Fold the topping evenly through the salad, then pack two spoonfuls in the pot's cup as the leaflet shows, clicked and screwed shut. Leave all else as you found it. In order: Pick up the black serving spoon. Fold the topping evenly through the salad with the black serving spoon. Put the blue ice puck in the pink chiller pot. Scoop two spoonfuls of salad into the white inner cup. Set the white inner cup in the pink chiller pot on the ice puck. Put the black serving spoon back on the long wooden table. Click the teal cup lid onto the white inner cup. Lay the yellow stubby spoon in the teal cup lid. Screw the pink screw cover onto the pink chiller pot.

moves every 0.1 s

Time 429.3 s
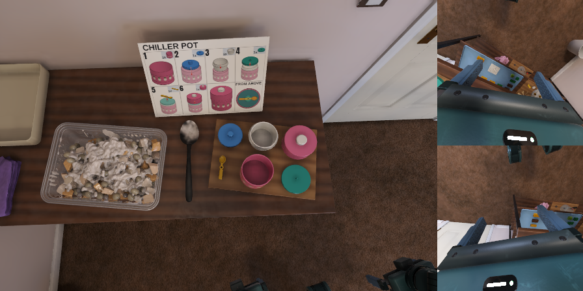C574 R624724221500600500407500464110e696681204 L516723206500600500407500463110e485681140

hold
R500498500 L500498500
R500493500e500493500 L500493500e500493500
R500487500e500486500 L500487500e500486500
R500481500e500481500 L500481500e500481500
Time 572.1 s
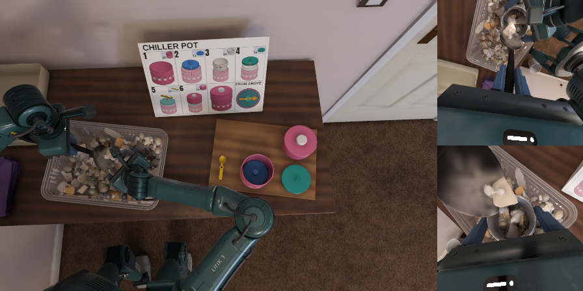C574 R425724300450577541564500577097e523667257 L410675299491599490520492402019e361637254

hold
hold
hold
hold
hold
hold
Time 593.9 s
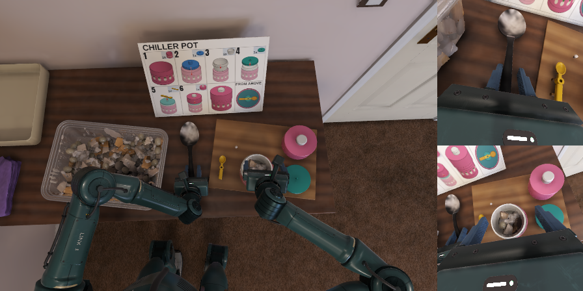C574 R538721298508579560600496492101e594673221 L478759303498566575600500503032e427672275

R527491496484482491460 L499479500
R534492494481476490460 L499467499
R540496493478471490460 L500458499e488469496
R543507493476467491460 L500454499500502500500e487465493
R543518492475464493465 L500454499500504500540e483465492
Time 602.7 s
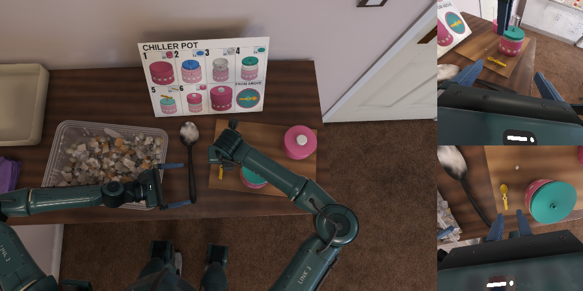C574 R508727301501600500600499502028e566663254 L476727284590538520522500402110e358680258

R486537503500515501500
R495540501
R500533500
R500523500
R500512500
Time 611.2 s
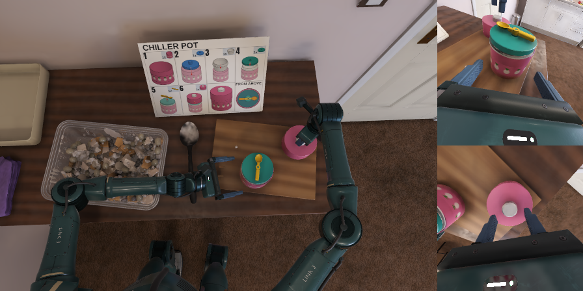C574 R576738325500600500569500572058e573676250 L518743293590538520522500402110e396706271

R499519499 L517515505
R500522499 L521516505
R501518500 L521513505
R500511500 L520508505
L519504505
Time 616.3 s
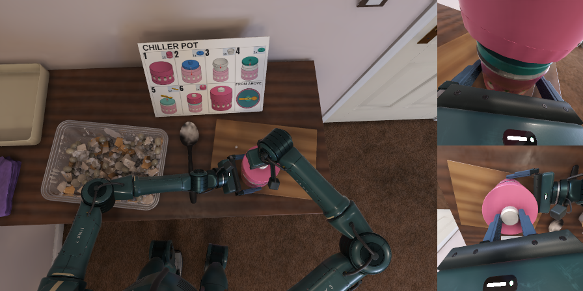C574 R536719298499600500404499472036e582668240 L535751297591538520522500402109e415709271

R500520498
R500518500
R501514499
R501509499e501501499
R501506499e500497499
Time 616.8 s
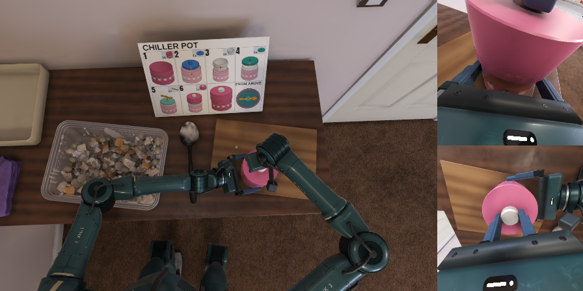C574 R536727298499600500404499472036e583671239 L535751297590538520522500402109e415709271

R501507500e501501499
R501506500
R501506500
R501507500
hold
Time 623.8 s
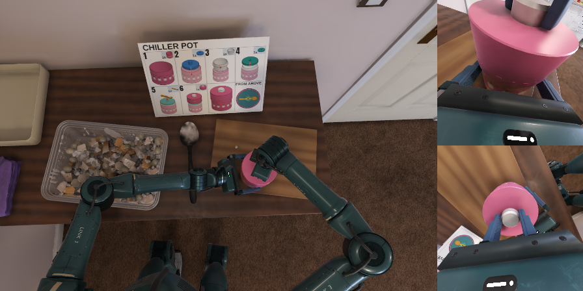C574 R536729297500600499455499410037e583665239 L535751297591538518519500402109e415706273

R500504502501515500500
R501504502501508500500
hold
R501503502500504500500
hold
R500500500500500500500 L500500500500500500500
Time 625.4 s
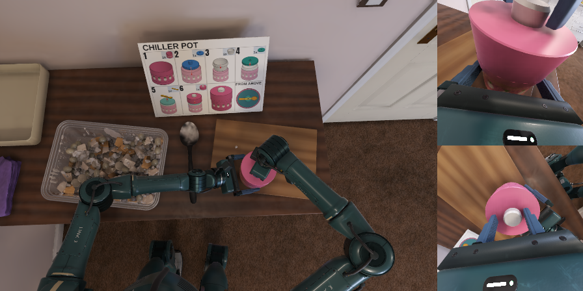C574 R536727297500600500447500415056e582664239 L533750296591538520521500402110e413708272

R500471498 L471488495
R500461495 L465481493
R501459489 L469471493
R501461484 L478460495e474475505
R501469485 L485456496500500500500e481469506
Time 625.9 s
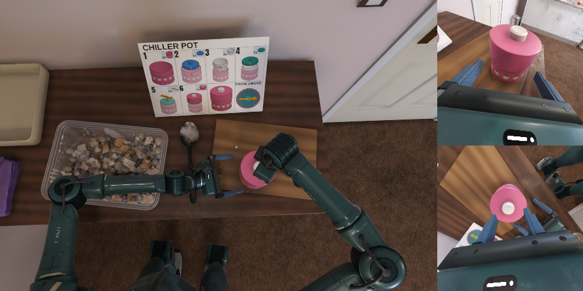C574 R537707292500600500447500415056e583658234 L517735294591537520522500402110e395704272

R500478489 L487457496e483466505
R500489494 L489466497
R500496498 L492476499
L496487500
hold
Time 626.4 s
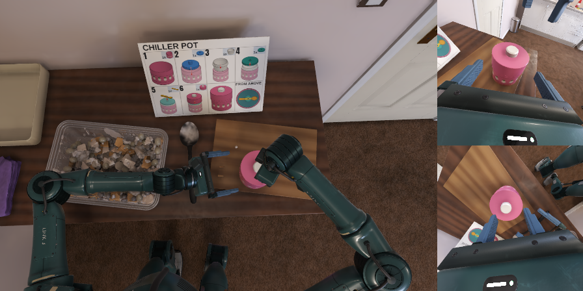C574 R537703290500600500446500416056e584655232 L513721292590538520522500402110e389691274

hold
L500500500
hold
hold
hold
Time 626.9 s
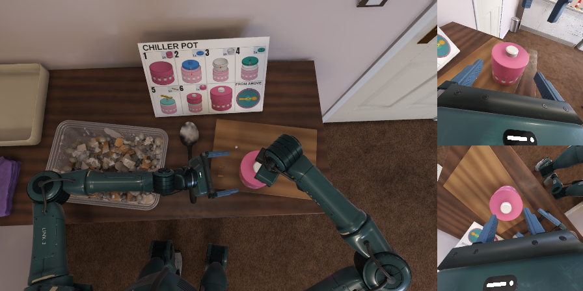C574 R537703290500600500447500416056e584655232 L513721292591537520522500402110e389691274

hold
hold
hold
hold
hold
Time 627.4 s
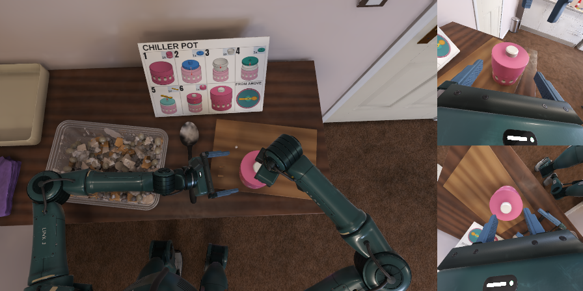C574 R537703290500600500447500416056e584655232 L513721292591537520522500402110e389691274

done
